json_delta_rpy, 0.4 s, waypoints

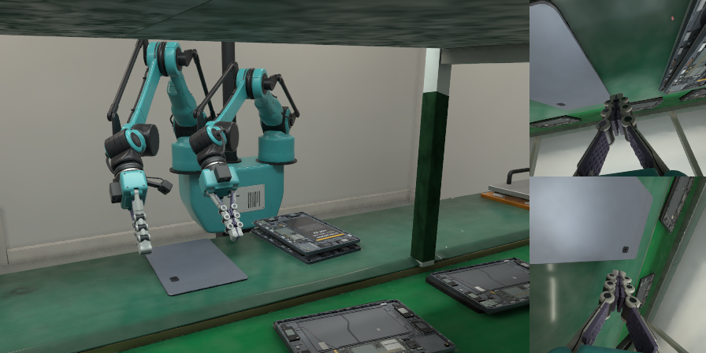R 746 -506 58, 71 0 -71, 71 0 71, 0. L 746 -304 55, 71 0 -71, 0 100 0, 0. Camera 1630 -668 403, -87 43 -22, 44 90 0

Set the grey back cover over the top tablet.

{"right": {"position": {"x": -0.2, "y": -0.4, "z": -18.2}, "rotation": {"roll": 0.0, "pitch": -0.1, "yaw": 0.0}}, "left": {"position": {"x": -0.4, "y": -4.8, "z": -17.8}}}
